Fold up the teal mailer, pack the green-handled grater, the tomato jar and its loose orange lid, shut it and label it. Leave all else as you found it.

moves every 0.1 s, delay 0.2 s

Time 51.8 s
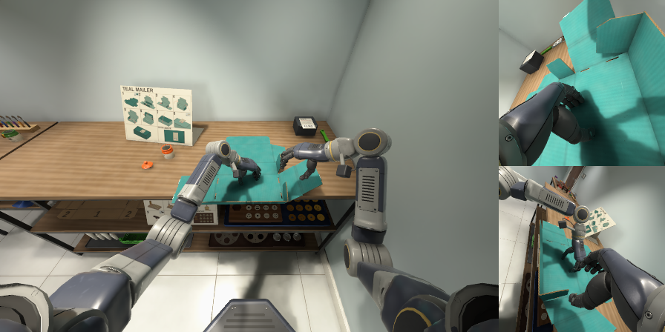C544 R538605347479597512417476550059t516511625i521585625m504584625r488585622l472587609e577621283 L500646371500600501410500456058t517489624i521417625m503417625r488415622l473413609e447615294 E500545

R476507507501499502500t500486500i500512500m500513500r500513500l500508498 L493492500t498503500i500497500m501497500r500498500l500498500
R458513511502498503500t500482499i500519500m500520500r500519500l500513495 L489472503t498506500i500495500m501495500r500496500l500497500
R451516511503497503500t500485499l500512495 L484457506500497500500t499507500i500494500m500495500r500494500l500496499
R453518507503496504500t500491499l499509496 L477461505499494501500m500496500l500497499e489485511
R457526502502492503500m500502500l500504498 L467477505498489502500
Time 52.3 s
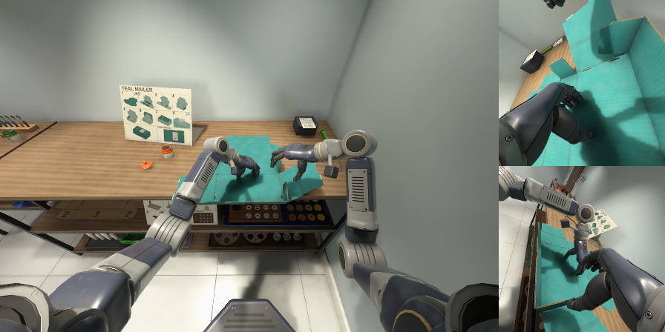C545 R529608349476596513417473548083t515498625i521596626m504596625r487597622l473594607e573622281 L498641371500600499410499456063t515492624i521414625m504414625r488414622l473411609e446613294 E500545

R461534498501489502500l500502499 L459491506497485503500
R462539496501487502500 L456497506497484504500l500499500
R465540495501487502500 L455497506497483504500
R473540495501490502500 L456497506496483503500
R482540495501494501500 L457496507497484503500
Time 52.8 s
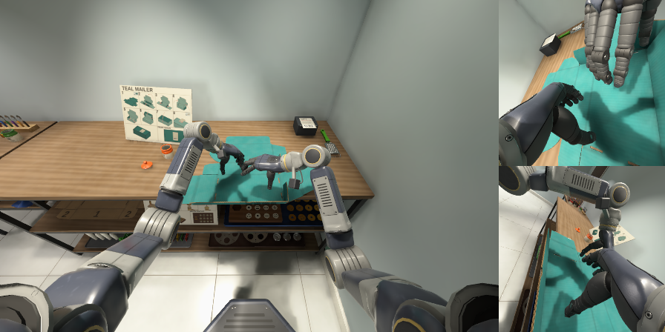C545 R505624350470595511411468533096t515489624i521604625m504604625r487605622l473602603e565626278 L480630375496600495422494438072t515497625i521410625m504410625r488409622l472408608e440610296 E500545

R492534496501497501500 L457496507497484504500
R498524497 L458498507496483505500
R501512498 L460503510495484505500
R501506499 L463508514493486504500
L465514517491486504500
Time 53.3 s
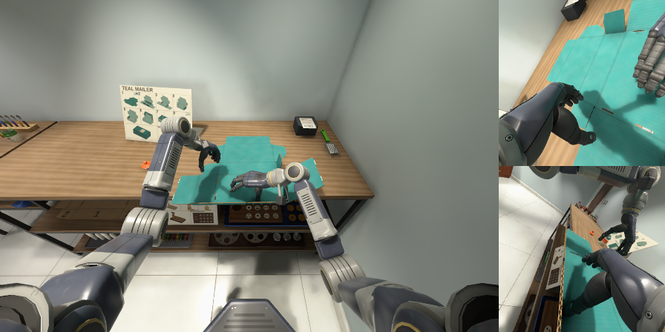C545 R497643348467594508409466523096t515489623i521604625m504604625r487605622l472603603e562630273 L453629379492598485449483416072t515497625i521410625m504410625r488409622l472407608e432606298 E500545

L468518519491487505500
L477524519494491504500
L488528517496494503500
L503520511
L517507504
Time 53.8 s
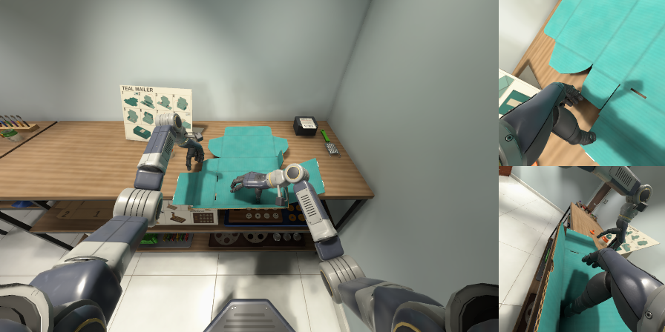C545 R497643348467594508409466523096t515489624i521604625m504604625r487605622l472603603e562630273 L436639388491594468471467410072t515497625i521410625m504410625r488409622l472407608e433591306 E500545

R501502498 L524500500
R501502499500500500500 L524499498
R499504505498499494500 L516499498500500500500
R497506512496498488500 L506500499
R496506516496498485500t498500500
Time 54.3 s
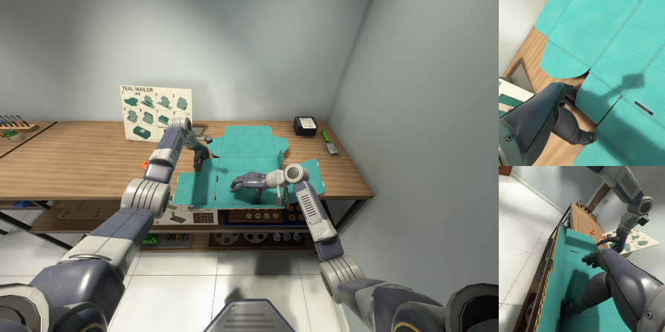C545 R497644348468594509409467523096t515490624i521604625m504604625r487605622l472603603e562630273 L444643390490594467472466410072t515497625i521410625m504410625r488409622l472407608e437592307 E500545

R498506518497497485500t495502500
R505506522498496486500t493503501
R511507525498494488500t491504501
R510510520499496493500t491504501 Li501501501
R506511512t493503501 Lt500497500m500503500r500503500l500503501
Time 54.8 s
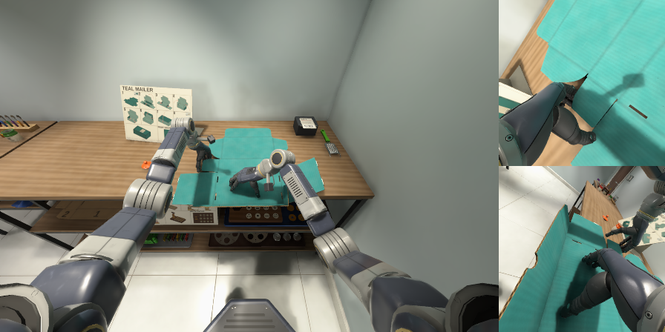C545 R497647358496600501402496518096t519488623i521604625m505606625r487605622l472603603e559616293 L446643390490594467472466410073t515497625i520408625m504410625r488409622l472407608e438591308 E500545

R504514507500500498500m497496502 Lt500496500m500505500r500505500l500505501
R504517507t494503500 Lt500496500i501501500m500505500l500504501
R504518506m496495503 L501501500t500496500i500501500r500504500l500503500
R505518504t490505501 Lt500494500i500505501m500501500r500502500l500501500
Rt488507501m495495503 Lt501483499i500512501m500503500r500501500
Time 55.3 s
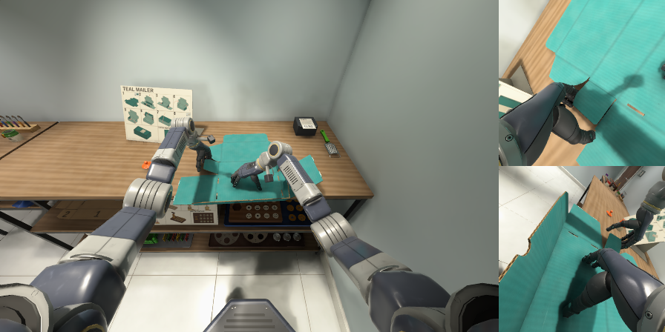C544 R498647364497600501401497515096t519487623i521604625m507607624r487605622l472603603e558614296 L446642391490594467473466410069t515494625i521406625m504414625r488413622l473412609e438591309 E500545

Rm495494503 Lt502472496i500518501m500506499
Rt486508501m495493503 L501500499500500500500t501479497i501515501
Rt485509501 L502490494503499499500t499513501i501506500m500498501
Rt485510501m496491503 L502479488506497498500m500496501
L508475485507497498500i502503499
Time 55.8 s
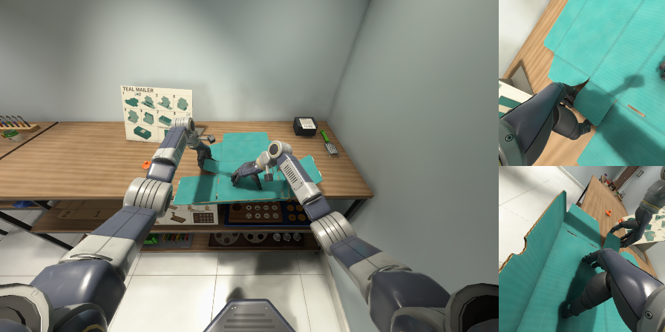C544 R498647365497600501401497516096t519486623i521604625m504608624r487605622l472603603e558613296 L446641391490594468473467409035t516468622i520415626m504420624r488415622l472413609e437594307 E500545

Rt486511501m497490503 L518475487508499497500t500508500e494520488
Rt489511501m498489503 L528483495507500498500
Rt489512501 L535495503506500498500
Rm499488503 L537508509506500498500i500499500
Rt490513502m499487503 L534519512506500498500i500498500
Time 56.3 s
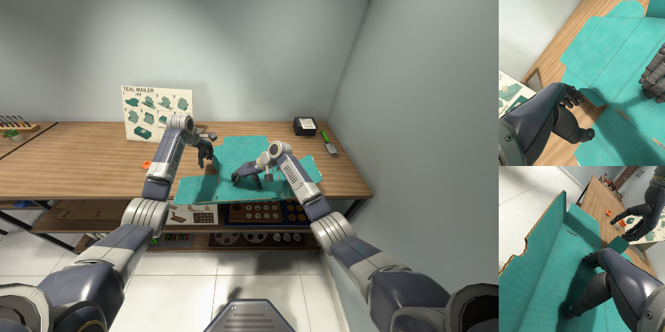C544 R498647365497600502401497516096t513487622i521604625m503608624r487605622l472603603e558613297 L455630387495598482476482405059t515491625i522418625m504416625r488415622l472413609e437604302 E500545

Rt491512502 L529528510505500499500
Rt491510501m499486503 L524533507503500499500i500497501
Rt494509501m499485504 L515527504502500499500
Rt494508501 L506512502i500497501
Rt494508501m500484504 L499494500502500500500i500498500
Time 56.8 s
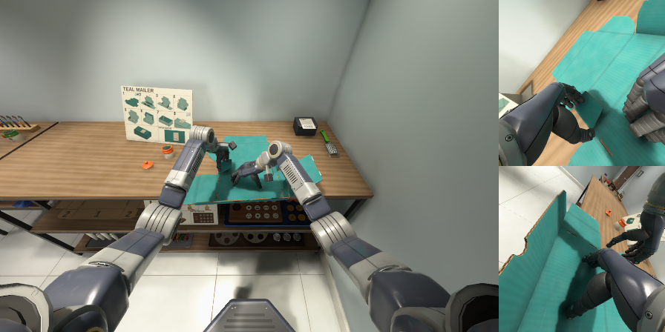C544 R498647365497600502401497516096t511488623i521604625m503608624r487605622l472603603e558613297 L470641391498600491475490404059t515491625i521417625m504416625r488415622l472413609e442608300 E500545

L495478498503500499500
Rt495508501m499483503 L486472497505500498500
L476474497506500498500
Rt495508501m499483502 L467482497506500499500i500501500
Rm499482502 L462490497505500499500
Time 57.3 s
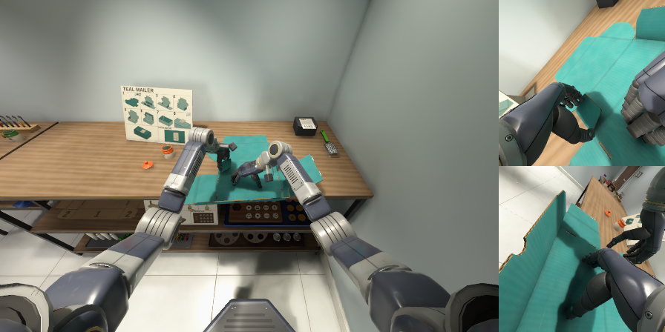C544 R498647365496600502401496516096t511487622i521604625m504607625r487605622l472603603e558613297 L469636390499600497475497403061t515491625i521414626m504416625r488415622l472413609e441610298 E500545

Rt496508501 L467494485505499498500
L476495466505497499500
Rt497508501m499482502 L481495454505496499500
Rm499481502 L483494451505496499500e495528459
Rt498507501 L484494451505495499500e498524459
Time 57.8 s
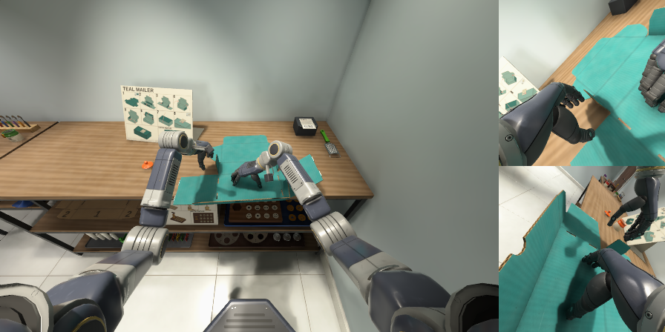C544 R498647365497600502401496516096t512487622i521604625m504607625r487605622l472603603e558613297 L452629382502600508477509403060t515491625i521415626m504416625r488415622l472413609e433619287 E500545

Rt499507501m499480502 L485495450504495499500
Rm499479502 L491498449504497499500
L499501448504498499500
Rm499480502 L504502447504498500500
Rt500507501 L505502447505499500500
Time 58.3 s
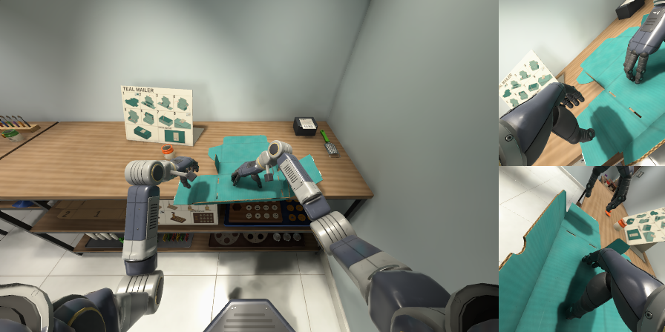C544 R498647366497600502401497515096t512487622i521604625m504605625r487605622l472603603e558613297 L444626354503598520486520403060t515491625i521415626m504416625r488415622l472413609e435633264 E500545

Rm499483503 L504504448505499499500
Rt500506501m499485503 L505507449504499499500
Rt500506501m499487503 L507520463503499499500
Rm499489503 L509539484
L507534508498500501500
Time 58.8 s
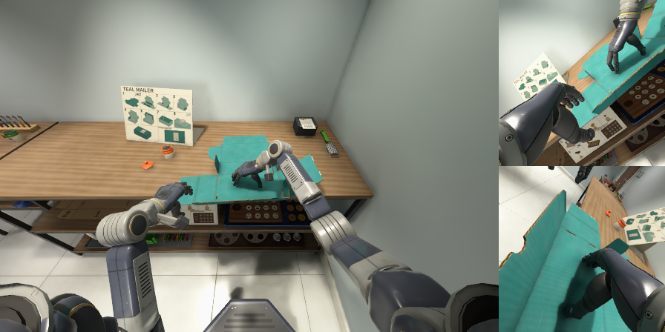C544 R498647366497600503401497515096t513488622i521604625m504599625r487605622l472603603e558613297 L446627325504595530489530405060t515491625i521415626m504416625r488415622l472413609e454638232 E500545

Rt501505501m500490503 L503509528494500501500
Rm500491503 L503491538491500501500
Rt502505501m500492503 L509488540490500501500
Rm499493502 L519489537489501501500
Rm499494502 L527491532489500501500
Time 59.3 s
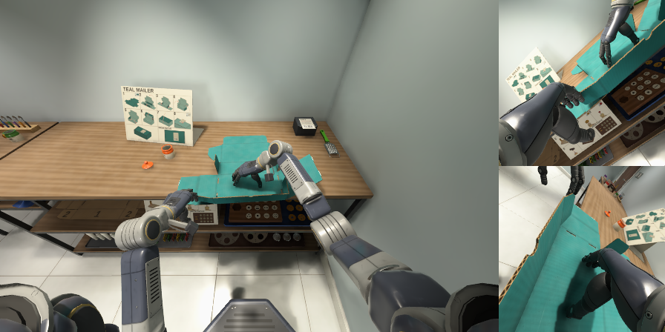C544 R498647366497600503401496515096t513489622i521604625m504600626r487605622l472603603e558613297 L449635330503597524489524404060t515491625i521416626m504416625r488415622l472413609e452638232 E500545

Rm499495502 L532494524489500502500
Rt502505501m498496502 L537497516489500502500i500500499m500501500r500501500l500501500
Rm498497502 L532499507491500501500t500492500i500509500m500509500r500509500l500509500
Rm498498502 L523499499t500489500i500512500m500512500r500512500l500512500
Rt502504501m498498502 L515500496t500489500i500512500m500512500r500512500l500511500
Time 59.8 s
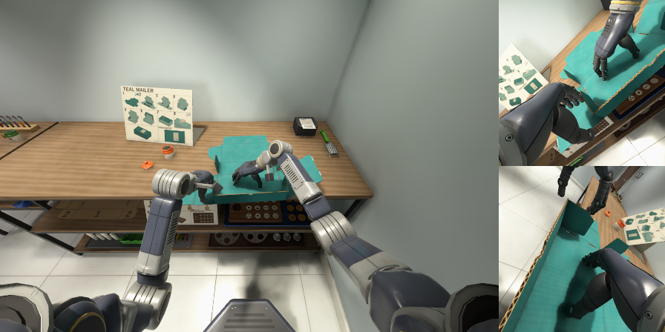C544 R498647366497600503401496515096t513489622i521604625m505600626r487605622l472603603e558613297 L463631344500600503489503401060t515491625i521416625m504416625r488415622l473413609e439633264 E500545

Rm498499502 L511501497t500503500i500512500m500511500r500512500l500511500
Rt503504501m498500502 L510502498t501490498i500504499m500500499r500503500l500503500
L509503499t502477494i500508497m500501498
Rm497501502 L507503499t503465490i500509497m500502498
Rm497502501 L506503500t502478494i500508498m500503499
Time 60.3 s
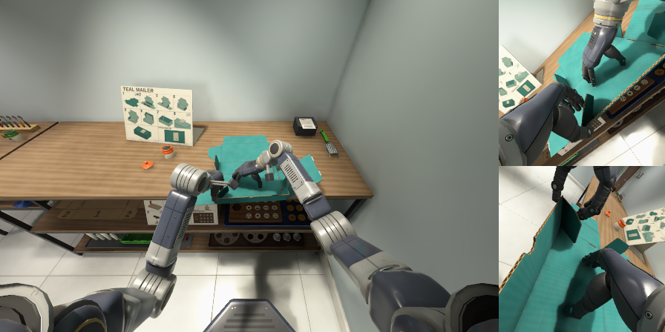C544 R498647366497600503401496515096t514490622i521604625m505600626r487605622l472603603e558613297 L472631342500600500489500401038t515485625i521432626m504431625r488432622l472430609e440632268 E500545

Rt504504501m497503501 L504502500t501493499i500510498m500507500r500506500l500506500
Lt499506503i500507499r500509500l500509500
Rt504503501m497504501 Lt499505503i500507499
Lt499504501i500502500m500501500
Rm497505501 Lt500499500i500500501m500502500r500505500l500504500
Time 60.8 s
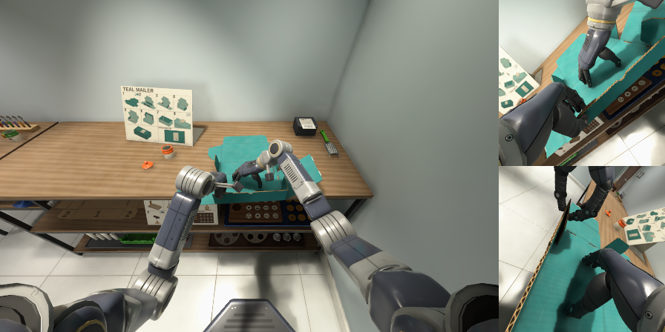C544 R499647366497600503401497515096t514490622i521604625m505601625r487605622l472603603e558613297 L475632341500600500489500401010t516463621i521440623m504436624r488434622l472432609e441633267 E500545

Rt505503501 Lt500499500i500498501
Rm496506501 L499501502t500500501i500498501m500501501l500503500
L499502504t499502501r500502500
Rm496507501 Lt499502501i500499501m500500501l500502500
Rt506502501 L499502503t499500500m500501500r500502500
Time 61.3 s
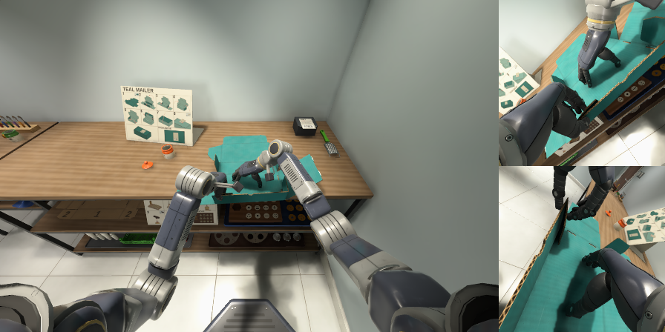C544 R499647366497600503401497515096t514491623i521604625m505602625r487605622l472603603e558613297 L475632341500600500488500401013t515468623i521441624m504439624r488441622l472439609e441633267 E500545

Rm496508501 Li500501500l500502500
Rm496508500 Lm500501500r500502500
Rt506502500m496509500 Lt500499500i500501500
Rm496509500
L500502500
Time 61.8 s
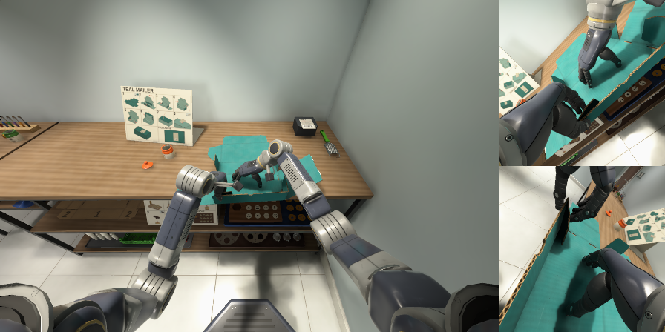C544 R499647366497600503401497514096t514491623i521604625m504603626r487605622l472603603e557613297 L475632342500600500488500401017t515471624i521439625m504439625r488444622l472442609e440633267 E500545

Rt506502501 L503502499t500499500
Rm498502500 L504502499
Rm498501501 L502502501t500499500
L498500502t500499500
Rm499501501 L493497501
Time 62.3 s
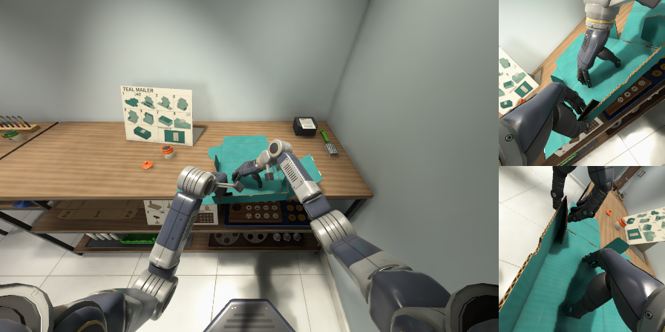C544 R499647366498600503401498515096t515491623i521604625m503608625r487605622l472603603e557612297 L475633342500600500489500401017t515472624i521440625m504440625r488444622l472442609e441633267 E500545

Rm499500501 L488495502t500501500i500498500m500498500r500498500l500498500e493499502
L484495506t499502500i500497500m500497500r500497500l500497500
Rm500499501 L480496507t499503499i500496500m500495500r500495500l500495500
Rm500498501 L476496505t499506499i500491500m500490500r500489500l501491500
L471498501t499515499i500481500m500483500r500478500l500481500
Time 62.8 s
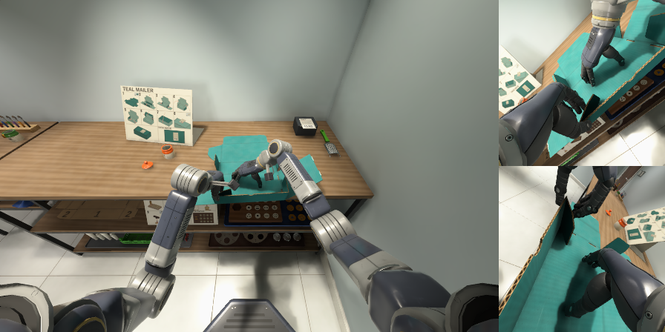C544 R499647366498600503401498515096t515490623i521604625m503607625r487605622l472603603e557612297 L471631342500600500489500401022t516475625i521437625m504438625r488443622l472441609e439632268 E500545

L467501495t500519499i500481500m500482500l501480501
Rm500497502 L470503492503502499500t500511500i500487500l500483500
L478503494508507498500t500503500r500491499l500491499
Rt505504501m500496502 L482502496512510497500m500498500l500496499
L484502497513510497500r500496500
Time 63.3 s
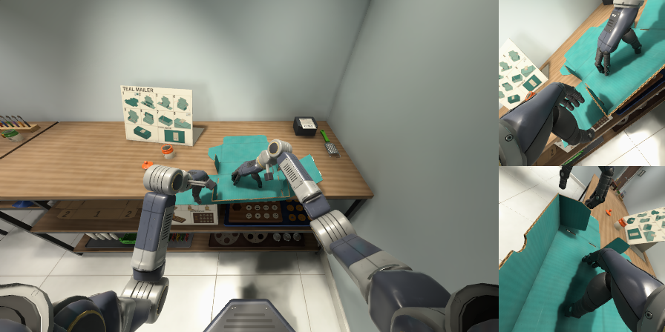C544 R499647366498600502401498515096t516489623i521604625m503607624r487605622l472603603e558612297 L456630341501600502487502401061t515493624i521417625m504418625r488421622l473417610e437634262 E500545

Rm501495502 L484503497513509497500
L483503497513510497500
Rm501494503 L482505497513510496500
Rt504504501 L480507498513510495500
Rm501493503 L478509498513509494500
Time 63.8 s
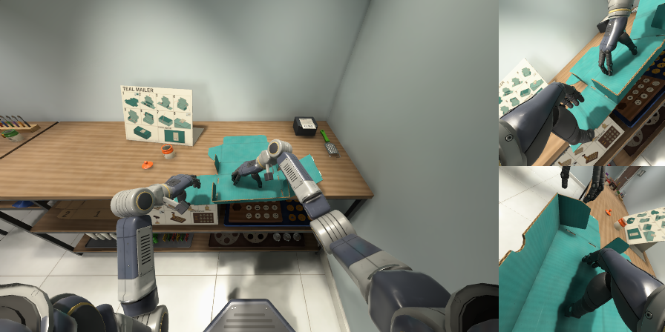C544 R499647366498600503401498515096t516490623i521604625m504607624r487605622l472603603e558612297 L446631340509596525470527408060t514491624i521416625m504416625r487415622l472413609e442637246 E500545

L476511498512509493500
Rm501492502 L476512498512509493500
L475512499513509493500
Rm501491502 L475512499513509493500
L475513499512509494500
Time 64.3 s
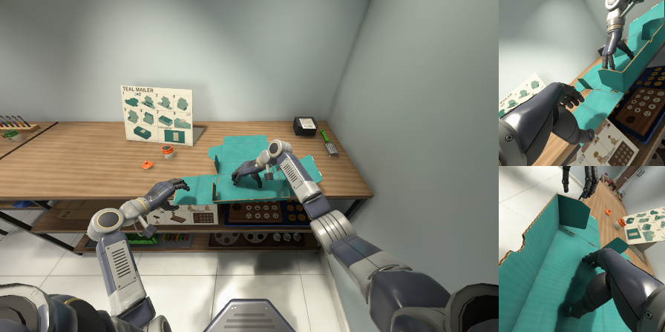C544 R499647366498600503401497515096t516489622i521604625m504607625r487605622l472603603e558612297 L435636339526586544460551424060t514491624i521416625m504416625r487415622l472413609e446638241 E500545

L486516505510507495500
Rm501491503 L503522518506504497500
Rm501491503 L516515526
Rm501490503 L520495527
Rt503505502 L517475521499501501500
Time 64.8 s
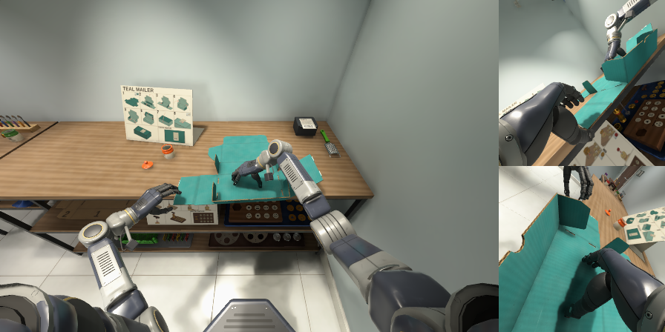C544 R499647366498600503401497515096t516489622i521604625m504606625r487605622l472603603e558613297 L427644343541572556457569442060t514491624i521416625m504416625r487415622l472413609e442637246 E500545

Rt503505501 L514463512496503503500t500499500
Rm501489502 L514458507494505505500t500498500
Rt503505501 L519459506494506505500
L525462505494506505500e482492518
L531465504495506505500t500498501e484492518
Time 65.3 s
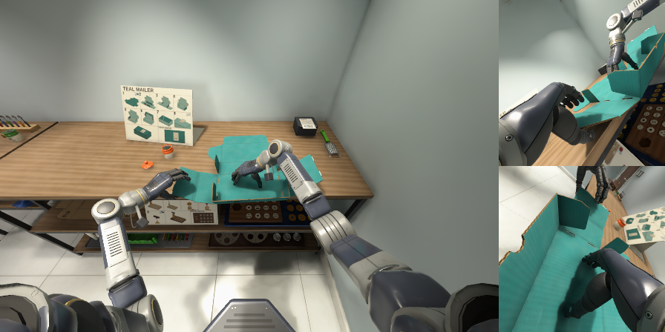C544 R499647366497600503401497516096t515489622i521604625m504606625r487605622l472603603e558613297 L435631352541576550452565441061t515492624i521416625m504416625r487415622l472413609e436636252 E500545

L536470503495506505500
Rm501488503 L541475503495506505500t500498501
L544481503495505505500t501497500
Rt502505502 L546487503495505506500
L547494504495506506500
